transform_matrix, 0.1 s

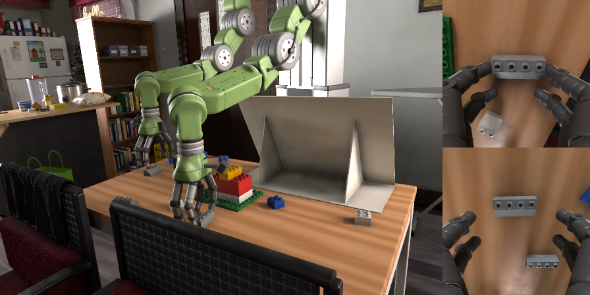R 477 -138 53, 0 0 -100, -87 -49 0, 99, tips 19 -57 147, 18 57 147, -18 58 146, -18 -58 146. L 517 262 21, 0 0 -100, 84 54 0, 60, tips 18 40 147, 18 -36 147, -18 -32 147, -18 33 146. Base. Camera 795 893 358, -48 -84 -25, -86 50 -6
right matrix: 0.492 -0.871 0.003 0.477 -0.871 -0.492 0.000 -0.138 0.002 -0.003 -1.000 0.053; gripper: 0.099; thumb: 0.019 -0.057 0.147; index: 0.018 0.057 0.147; middle: -0.018 0.058 0.146; ring: -0.018 -0.058 0.146
left matrix: -0.540 0.842 -0.002 0.517 0.842 0.540 -0.002 0.262 0.000 -0.003 -1.000 0.021; gripper: 0.060; thumb: 0.018 0.040 0.147; index: 0.018 -0.036 0.147; middle: -0.018 -0.032 0.147; ring: -0.018 0.033 0.146
base: 0.000 0.000 0.000

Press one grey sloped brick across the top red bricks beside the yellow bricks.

right matrix: 0.494 -0.870 0.003 0.477 -0.870 -0.494 0.000 -0.138 0.002 -0.003 -1.000 0.053; index: 0.018 0.058 0.147; ring: -0.018 -0.057 0.147
left matrix: -0.540 0.842 -0.003 0.517 0.842 0.540 -0.002 0.262 0.000 -0.004 -1.000 0.021; gripper: 0.042; thumb: 0.018 0.010 0.138; index: 0.018 0.008 0.129; middle: -0.018 0.009 0.129; ring: -0.018 -0.008 0.129
